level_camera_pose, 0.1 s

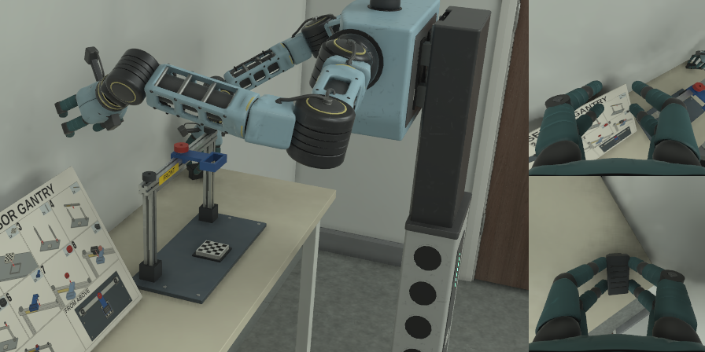R -135 890 2083, -21 97 8, -55 -19 81, 23, tips 19 -18 130, 19 21 130, -19 21 130, -19 -19 131. L -301 523 1414, -52 57 64, 78 0 63, 38, tips 18 27 131, 19 -27 131, -19 -27 131, -19 27 131. Base. Camera 924, 2 40 92, 100 -4 0
R466722771479597508445481581023t500500500i500500500m500500500r500500500 L425631604448557564578500563038t500500500i500500500m500500500r500500500 B500500500

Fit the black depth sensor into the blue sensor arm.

R466721771479597508445481581008t500529484i500455470m500455470r500543470 Li500500501m500501500
